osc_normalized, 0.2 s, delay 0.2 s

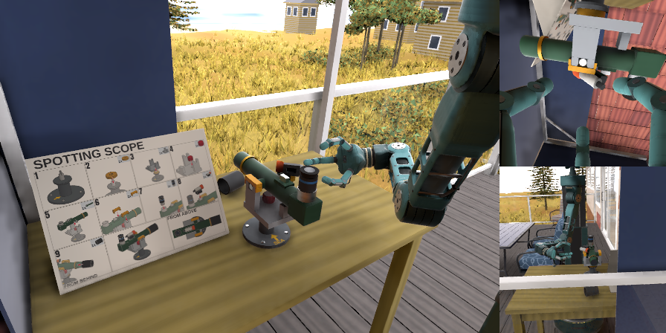R 431 -40 189, 10 99 9, -92 5 40, 83, tips 0 -49 153, 43 25 152, -43 25 153. Base. Camera -143 572 589, 74 -49 -46, -53 -84 4

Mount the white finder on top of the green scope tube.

[-0.019, 0.144, 0.008, 0.041, -0.140, 0.063, -0.12, 0.000, 0.000, 0.000, 0.000, 0.000, 0.000, 0.000, 0.000, 0.000, 0.000, 0.000, 0.000]
